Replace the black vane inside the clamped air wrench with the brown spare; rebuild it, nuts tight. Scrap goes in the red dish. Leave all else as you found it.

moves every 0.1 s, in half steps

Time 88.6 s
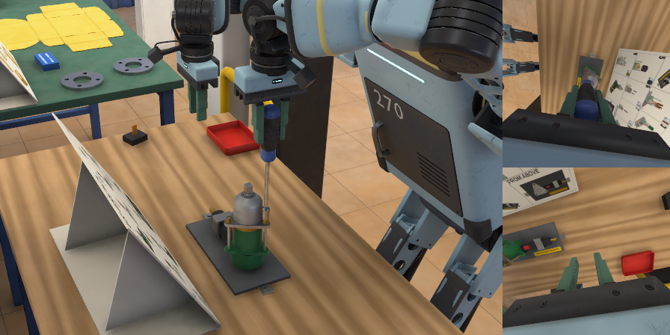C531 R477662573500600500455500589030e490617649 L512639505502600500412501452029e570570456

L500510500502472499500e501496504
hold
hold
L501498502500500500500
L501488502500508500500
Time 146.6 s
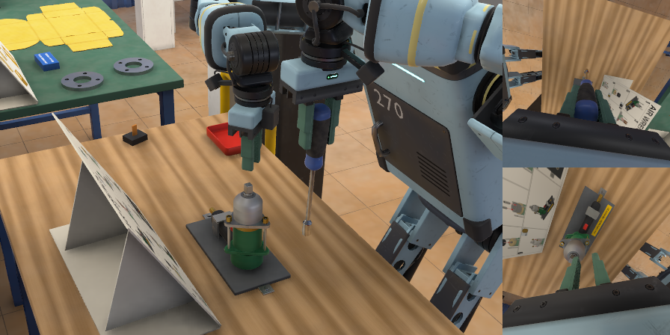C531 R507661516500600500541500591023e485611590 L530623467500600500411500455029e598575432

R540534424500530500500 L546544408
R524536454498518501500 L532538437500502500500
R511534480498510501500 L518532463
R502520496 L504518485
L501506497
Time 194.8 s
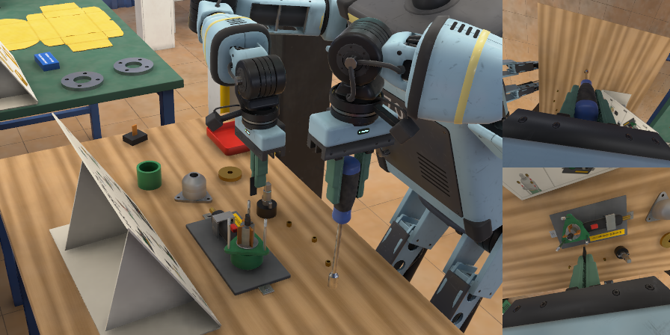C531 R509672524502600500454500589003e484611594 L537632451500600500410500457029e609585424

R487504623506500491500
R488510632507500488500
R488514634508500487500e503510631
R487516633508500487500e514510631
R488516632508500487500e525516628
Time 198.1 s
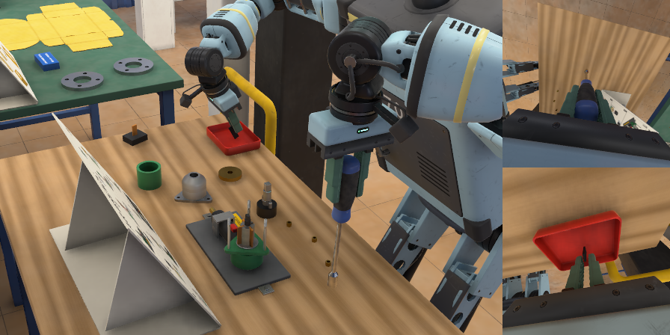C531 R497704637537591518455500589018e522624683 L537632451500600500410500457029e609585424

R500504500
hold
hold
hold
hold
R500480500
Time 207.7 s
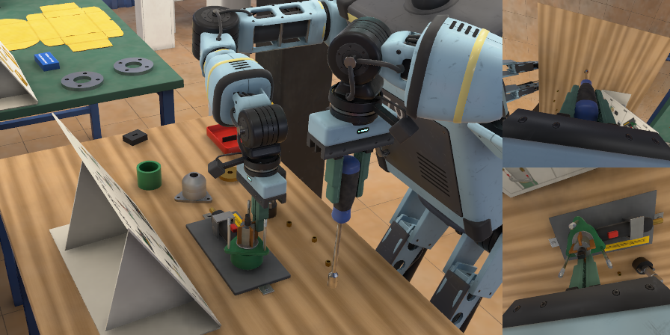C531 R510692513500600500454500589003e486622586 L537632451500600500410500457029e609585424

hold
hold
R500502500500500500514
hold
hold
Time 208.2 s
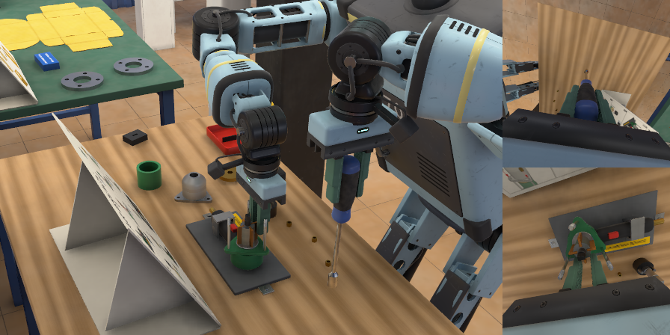C531 R510692513500600500454500589017e486622585 L537632451500600500410500457029e609585424

hold
R500500500
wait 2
R500480500
R500460500
R500444500
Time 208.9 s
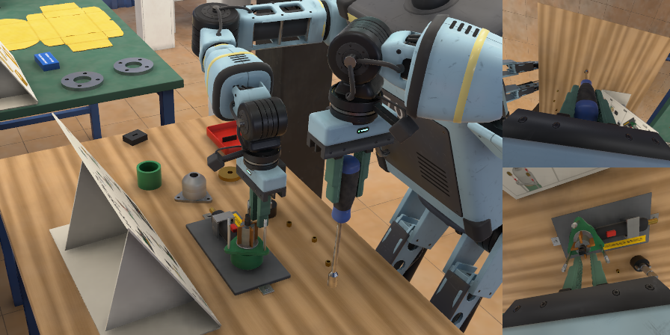C531 R510687513500600500454500589017e485620586 L537632451500600500410500457029e609585424

R495440503500500500505
R479450522
R459472547500500500516e487476552
R436492573
R418506590500500500514
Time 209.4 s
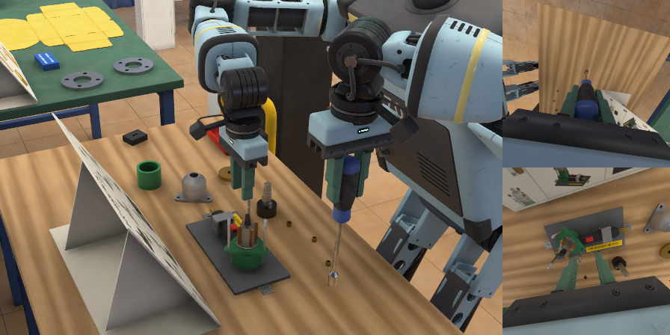C531 R499678525500600499454501589040e483614598 L537632451500600500410500457029e609585424

R412516599
R411520600502500499516
R411522600e504508601
R412524599501502502513e510506593
R411526600501502502500e515510589
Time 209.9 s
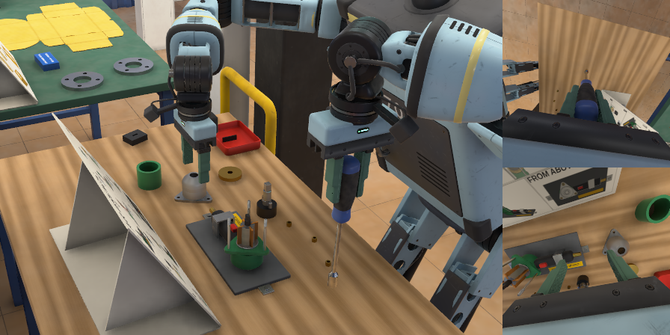C531 R477683549500600500455500589075e483617626 L537632451500600500410500457029e609585424

R412530599e517514578
R411532600e518514565
R413534596e518514555
R421536586e516514545
R435540576e510516529
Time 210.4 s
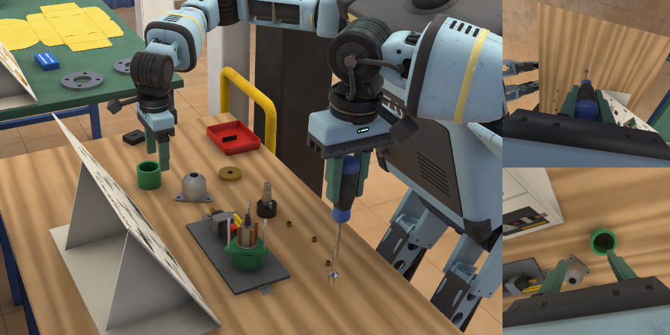C531 R452694577500600500455500589075e488621643 L537632451500600500410500457029e609585424

R456538552
R475530527
R491520511
hold
hold
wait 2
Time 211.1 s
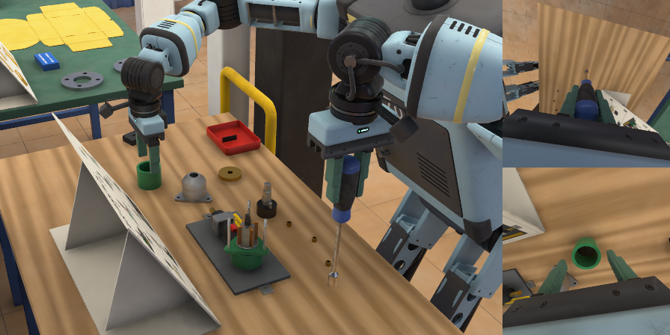C531 R447699583500600500455500589075e489624646 L537632451500600500410500457029e609585424

R499518498
R498534497
R499540498
R498532501
R501520502
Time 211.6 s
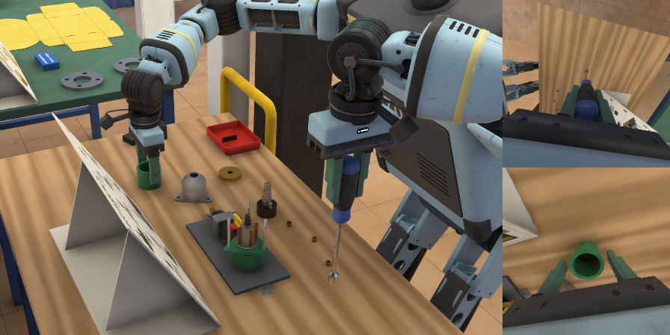C531 R447706583500600500455500589075e488627644 L537632451500600500410500457029e609585424

R500506500
hold
R500500500500500500460
R500500500500500500460
R500500500500500500460
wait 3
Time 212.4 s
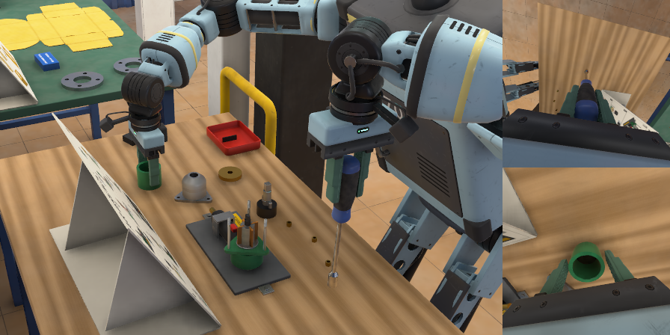C531 R447707583500600500455500589061e488627644 L537632451500600500410500457029e609585424

R500500500500500500460
R500500500500500500490
R500500500500500500490
R500500500500500500490
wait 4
R502480499
R505458494
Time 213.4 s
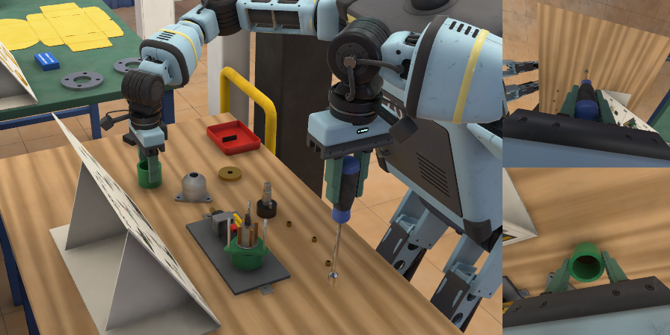C531 R447705582500600500455500589056e488627644 L537632451500600500410500457029e609585424

R518436473
R538422450e494466487
R557422424e487464467
R571430408e484468455
R578442401e481474440
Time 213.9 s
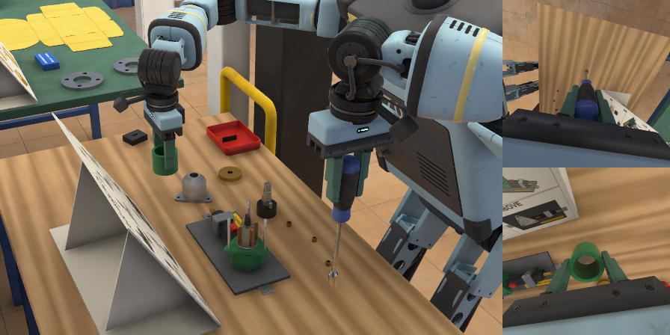C531 R461686565500600500455500589056e486619639 L537632451500600500410500457029e609585424

R579448400e481476430
R578450398e484478424
R583456398e487478414
R583458395e492478404
R583462395e498478397
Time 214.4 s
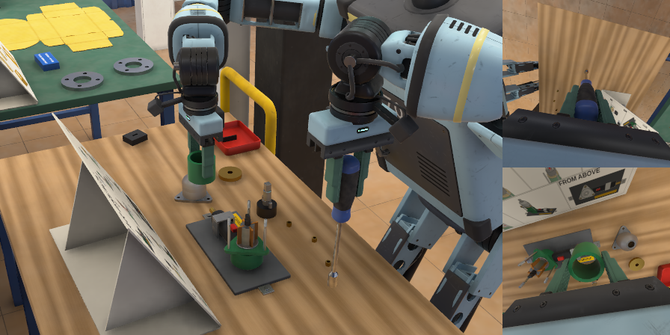C531 R481675540500600500455500589056e482613617 L537632451500600500410500457029e609585424

R582466393e504482393
R581472396e513484392
R575480405e519488400
R566492419e522492412
R543512449
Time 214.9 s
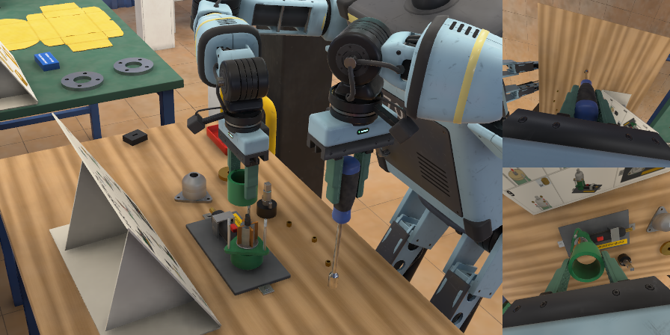C531 R501670513500600501455499589056e485609589 L537632451500600500410500457029e609585424

R519520475
R505520494
hold
hold
hold
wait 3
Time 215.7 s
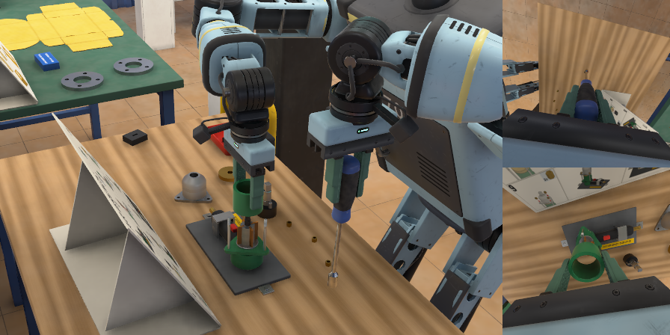C531 R504673510500600500455500589056e486611585 L537632451500600500410500457029e609585424

R500512500
R501526502
R501538502
R499540503
R500534500
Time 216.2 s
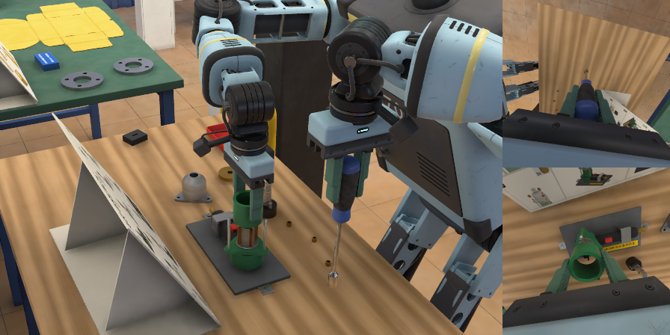C531 R504680510500600500455500589056e486616585 L537632451500600500410500457029e609585424

R500520500
R500508500
hold
hold
R500510500
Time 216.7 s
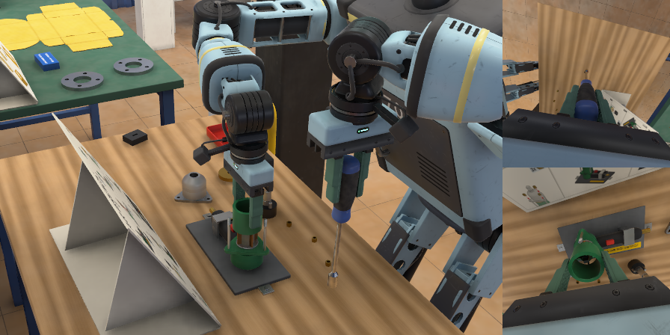C531 R504683510500600500455500589056e486617585 L537632451500600500410500457029e609585424

R500524500
R501534502e501512497
R501534502
R500528500
R500522500
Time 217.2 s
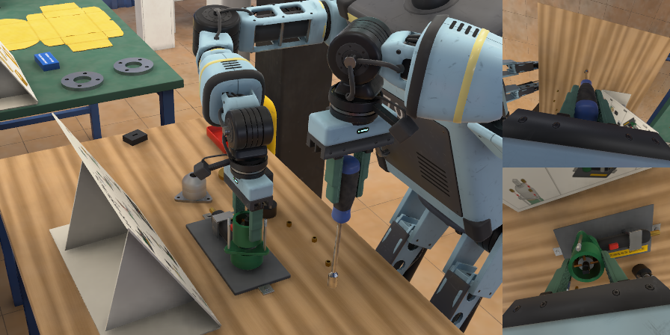C531 R504692510500600500455500589056e486621584 L537632451500600500410500457029e609585424

R500512500
hold
R500500500
hold
R500502500500500500512
hold
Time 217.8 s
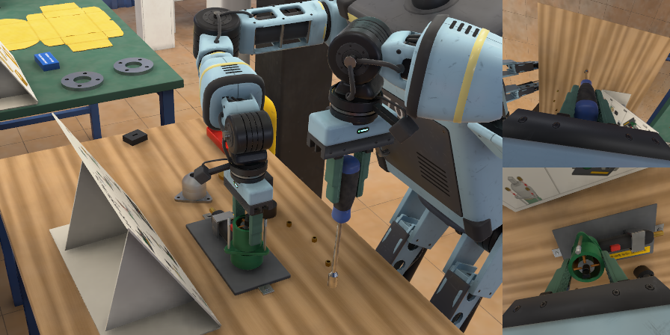C531 R504693510500600500455500589057e486622584 L537632451500600500410500457029e609585424

hold
hold
hold
hold
R500480500
R500460500
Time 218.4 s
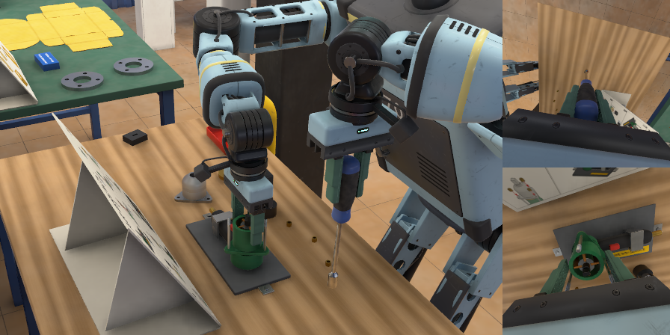C531 R504690510500600500455500589068e486622584 L537632451500600500410500457029e609585424

R500444500
R501440502
R498438511e497462514
R496450529e493464529
R492472563
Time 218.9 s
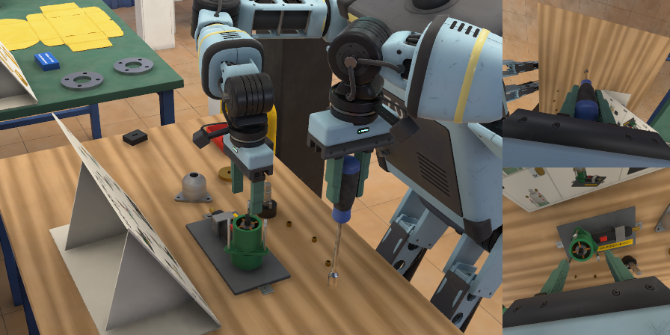C531 R503676514500600500455500589068e485613588 L537632451500600500410500457029e609585424

R489496597500500500503
R483514621
R481526629e489508626
R483534628e499510626
R485536627502500499503
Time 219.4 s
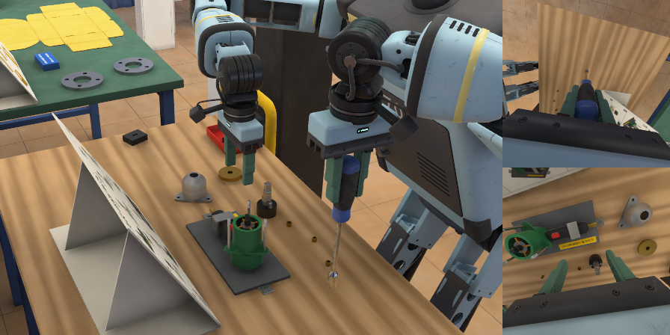C531 R499682547500600499455500589074e482614619 L537632451500600500410500457029e609585424

R485540627
R484542625
R484548625e545520627
R486550621e556518617
R488550610e559520605
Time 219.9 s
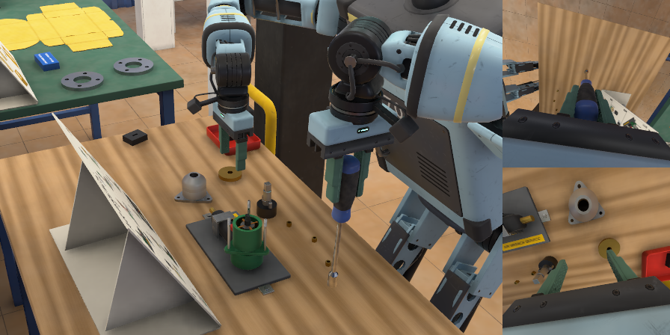C531 R495694581500600499455501589074e493620654 L537632451500600500410500457029e609585424

R488550593e554518579
R492546563
R495536532501500502500
R496522512
hold
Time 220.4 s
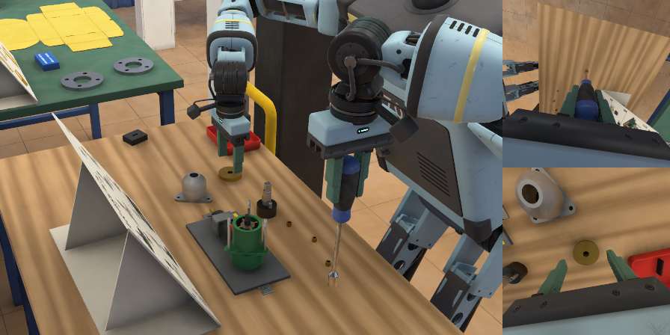C531 R494703593500600500455500589074e501624666 L537632451500600500410500457029e609585424

R500500500
hold
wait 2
R502516499
R502532499
R502538499
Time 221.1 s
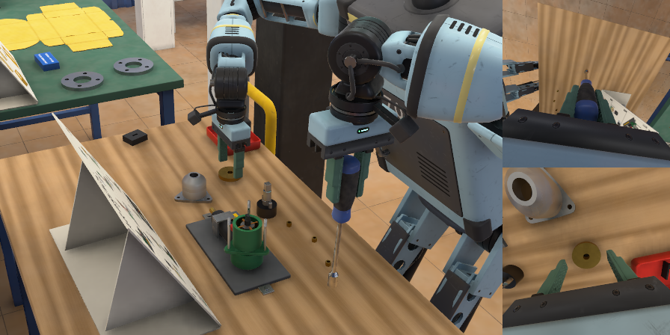C531 R494708592500600500455500589074e501625665 L537632451500600500410500457029e609585424

R500532500
R500520500
hold
hold
R500498500500500500460
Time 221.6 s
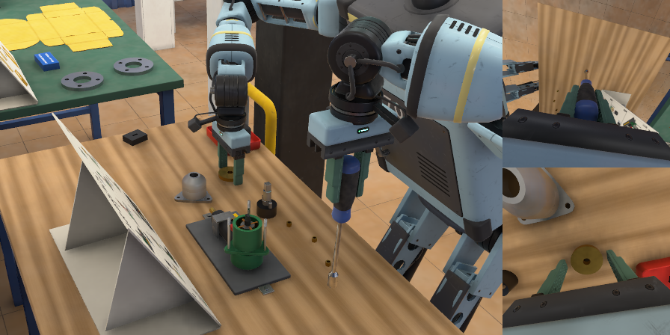C531 R494711592500600500455500589074e500627664 L537632451500600500410500457029e609585424

R500500500500500500460
R500500500500500500460
R501500502500500500460
R501500502500500500490
R500500500500500500490
R500500500500500500490
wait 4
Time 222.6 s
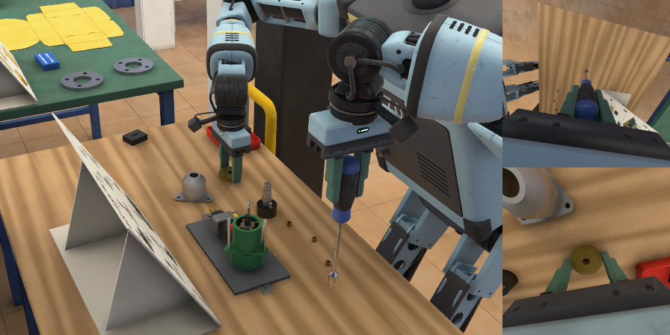C531 R494711592500600500455500589056e500627664 L537632451500600500410500457029e609585424

R500482500
R500464493
R503448466
R508442437e462478448
R511436410
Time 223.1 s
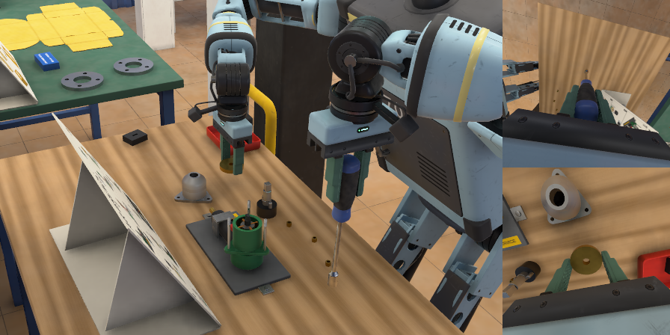C531 R495700583500600500455500589056e497624660 L537632451500600500410500457029e609585424

R513436392
R516440385
R516440382e456470382
R515444383e466468380
R515446381e476472380
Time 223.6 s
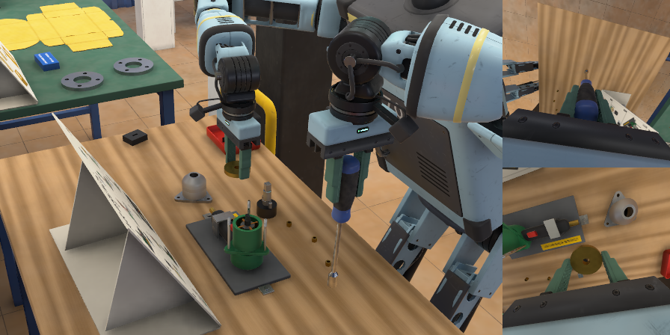C531 R499684552500600501455499589056e483616630 L537632451500600500410500457029e609585424

R517450379e488476380
R517452379497500499500e499476382
R516458378e508478383
R515466383e514486386
R513478394e520490399
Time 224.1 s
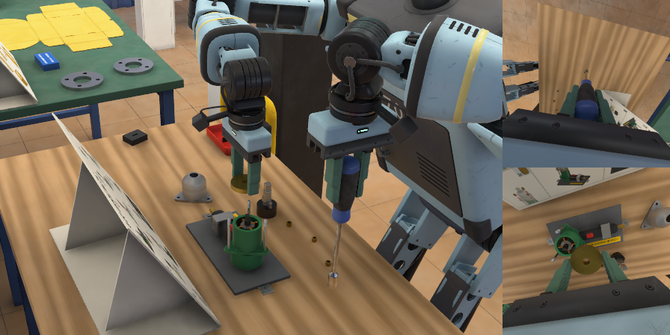C531 R503673519500600500455500589056e483611597 L537632451500600500410500457029e609585424

R511496417
R507514449
R502530482
R498524497
hold
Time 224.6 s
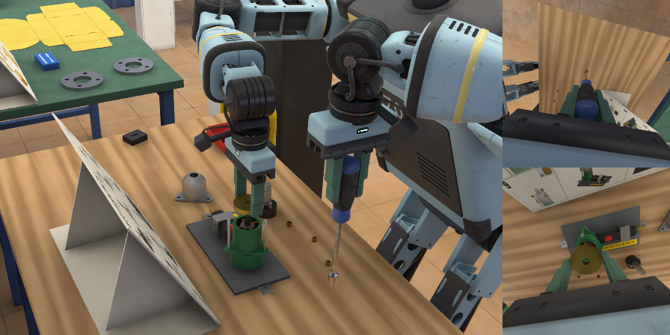C531 R504677510500600500455500589056e486613585 L537632451500600500410500457029e609585424

hold
hold
hold
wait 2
R499510503
R498520504
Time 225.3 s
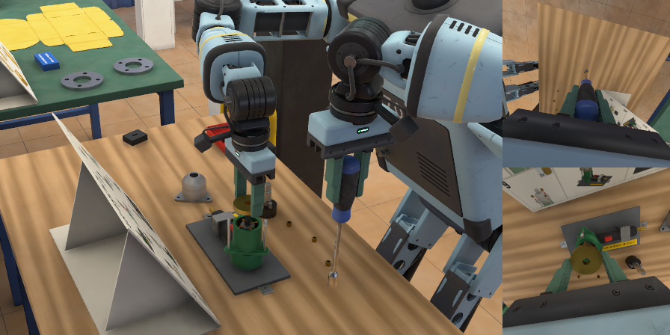C531 R504678510500600500455500589056e486614585 L537632451500600500410500457029e609585424

R498522504
R498518501
hold
R502502499
hold
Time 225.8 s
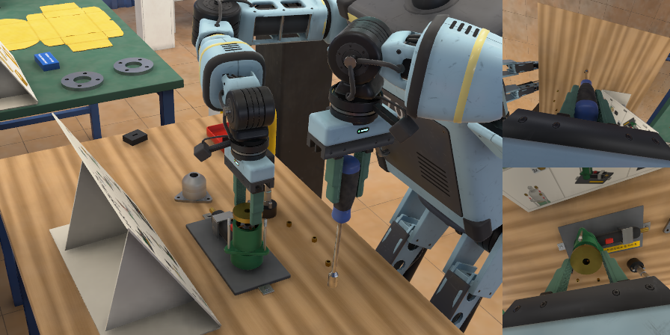C531 R504682510500600500455500589056e486616585 L537632451500600500410500457029e609585424

hold
R500508500
R500518500
R500522500
R500518500
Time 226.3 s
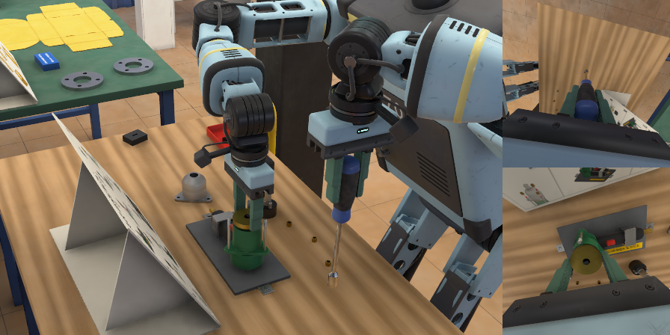C531 R504686510500600500455500589056e486618585 L537632451500600500410500457029e609585424

R501510502
hold
hold
R500502500500500500513
hold
hold
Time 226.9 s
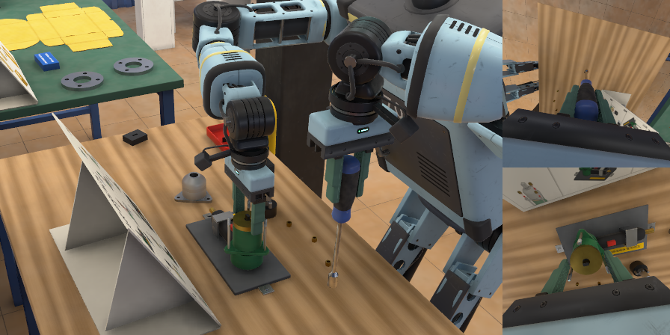C531 R504687510500600500455500589069e486619585 L537632451500600500410500457029e609585424

hold
hold
hold
R500482500
R499466503
R502454506e499470506
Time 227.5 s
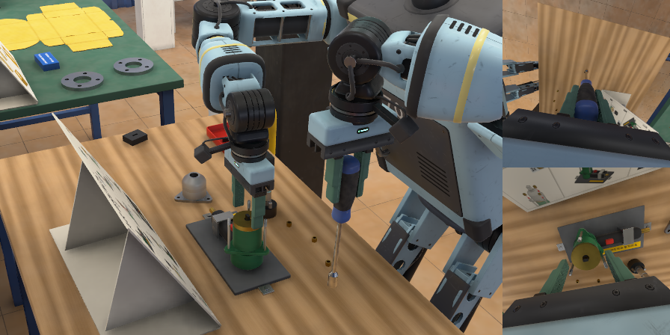C531 R504682511500600500455500589069e486617585 L537632451500600500410500457029e609585424

R503454515e497468514
R509466542
R516486574502500499497
R522506599
R525516611
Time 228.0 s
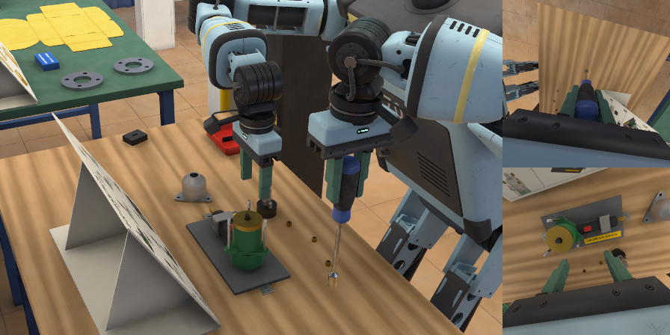C531 R508677528500600500455500589066e483612598 L537632451500600500410500457029e609585424

R527528615e489506597
R525534611e496510593
R522538596e500518582
R520540579e504522565
R512540550e503520539
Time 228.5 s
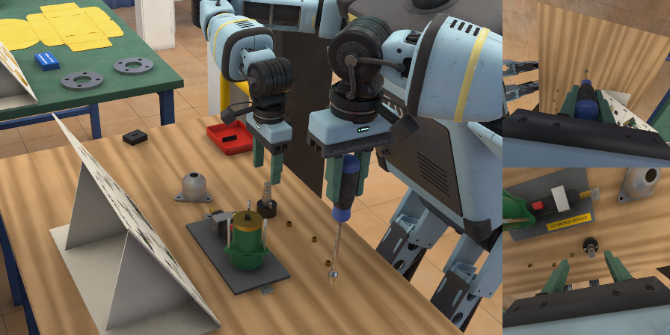C531 R514685552500600500455500589066e482616622 L537632451500600500410500457029e609585424

R507536524
R501518509
R501506502
R500500500
hold
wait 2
